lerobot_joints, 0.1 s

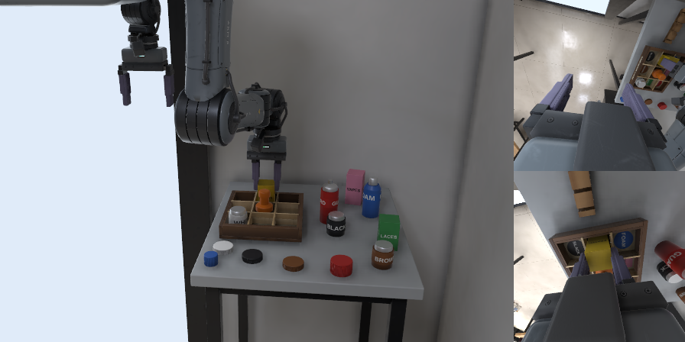R joints -13 -3 10 99 8 -86 -18, 345 -303 73, 0 1 -100, 1 -100 -1, 41. L joints 111 -8 -130 114 -43 4 -154, 320 -21 288, 0 0 -100, 0 -100 0, 94. Torso joints 653. Base. Camera -831 -408 555, 93 10 -35, 11 -99 0
{"right_j1.pos": -13.0, "right_j2.pos": -3.2, "right_j3.pos": 9.5, "right_j4.pos": 99.2, "right_j5.pos": 8.2, "right_j6.pos": -85.7, "right_j7.pos": -18.5, "right_grip.pos": 44, "left_j1.pos": 111.3, "left_j2.pos": -7.9, "left_j3.pos": -129.9, "left_j4.pos": 113.7, "left_j5.pos": -43.2, "left_j6.pos": 4.2, "left_j7.pos": -154.3, "left_grip.pos": 100, "t1.pos": 653.4, "forward.pos": 0.0, "left.pos": 0.0, "turn_left.pos": 0.0}

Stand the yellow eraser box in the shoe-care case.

{"right_j1.pos": -13.0, "right_j2.pos": -3.3, "right_j3.pos": 9.7, "right_j4.pos": 99.1, "right_j5.pos": 8.1, "right_j6.pos": -85.5, "right_j7.pos": -18.6, "right_grip.pos": 60, "left_j1.pos": 111.3, "left_j2.pos": -7.9, "left_j3.pos": -129.9, "left_j4.pos": 113.8, "left_j5.pos": -43.2, "left_j6.pos": 4.2, "left_j7.pos": -154.3, "left_grip.pos": 100, "t1.pos": 653.2, "forward.pos": 0.0, "left.pos": 0.2, "turn_left.pos": 0.0}
